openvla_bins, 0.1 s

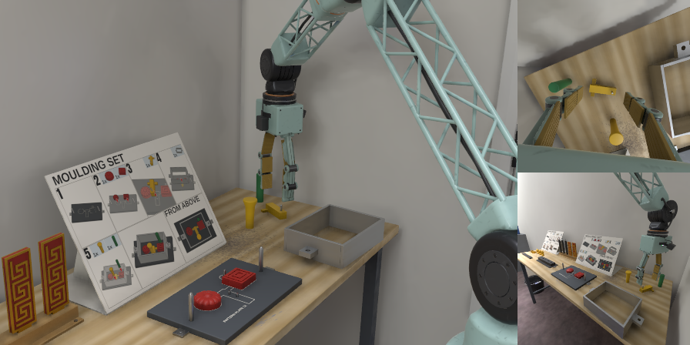R 50 41 1863, -2 95 30, 48 28 -83, 104. Base. Camera 702, 2 -95 -31

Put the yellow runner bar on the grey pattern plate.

129 129 128 128 128 128 151 128 128 128
